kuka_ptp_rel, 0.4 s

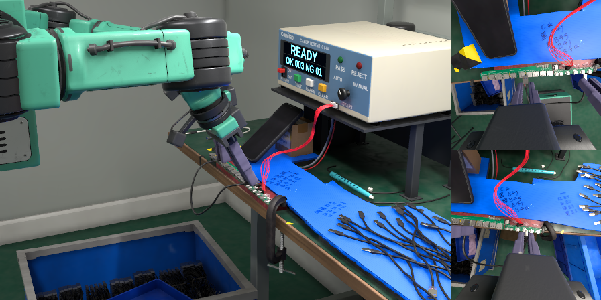R joints 89 -3 -104 62 -112 67 -107, 529 93 39, 47 -1 -88, -1 -100 0, 8. L joints 72 50 -82 97 72 -80 47, 536 223 40, 14 0 -99, -2 -100 0, 11. Torso joints 685. Camera -1 -948 497, 40 86 -33, 91 -42 -1

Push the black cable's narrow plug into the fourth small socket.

R: PTP_REL {A1 -0.93, A2 -2.55, A3 -0.57, A4 -0.82, A5 -0.88, A6 0.55, A7 2.59}
R: GRIP(0.0)
L: PTP_REL {A1 -1.32, A2 3.93, A3 0.06, A4 3.99, A5 -0.47, A6 1.05, A7 -0.21}
L: GRIP(0.0)
